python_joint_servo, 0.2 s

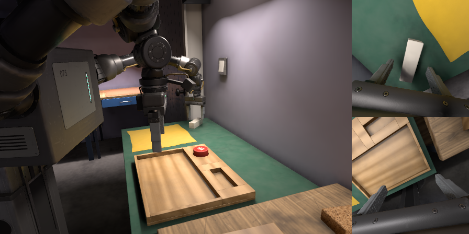R joints 119 18 -95 132 -74 23 -153, 370 -110 197, 0 0 -100, 0 -100 0, 110. L joints 111 56 -133 76 -68 17 -13, 520 566 56, 0 0 -100, -85 53 0, 74. Torso joints 725. Base. Camera 426 -625 393, -2 96 -27, 100 0 -6
right.servo_j([2.072, 0.312, -1.661, 2.311, -1.287, 0.394, -2.679])
right.gripper.move(0.110)
left.servo_j([1.937, 0.984, -2.317, 1.331, -1.191, 0.296, -0.233])
left.gripper.move(0.074)
torso.move(0.725)
base.move(0.000, 0.000, 0.000)

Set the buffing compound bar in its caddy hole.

left.servo_j([1.874, 0.997, -2.248, 1.316, -1.200, 0.261, -0.248])
